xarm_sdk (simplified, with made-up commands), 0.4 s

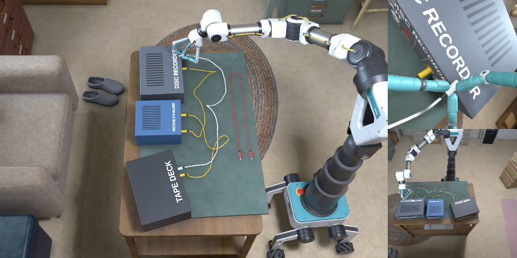R 684 -611 95, 51 -2 -86, 40 -88 26, 11, tips 0 -11 167, 10 6 165, -10 6 167. Base. Camera 795 769 1785, -7 -50 -86, -99 10 2
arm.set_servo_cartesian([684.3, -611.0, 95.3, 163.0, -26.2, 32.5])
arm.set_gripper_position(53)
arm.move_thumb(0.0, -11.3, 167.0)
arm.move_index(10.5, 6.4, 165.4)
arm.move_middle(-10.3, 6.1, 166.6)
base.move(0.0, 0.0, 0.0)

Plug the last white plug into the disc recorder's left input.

arm.set_servo_cartesian([685.4, -610.5, 90.8, 162.2, -28.0, 32.8])
arm.set_gripper_position(0)
arm.move_thumb(0.0, -8.3, 166.0)
arm.move_index(9.4, 5.3, 165.2)
arm.move_middle(-7.3, 3.0, 164.6)
base.move(-0.1, 0.0, 0.0)
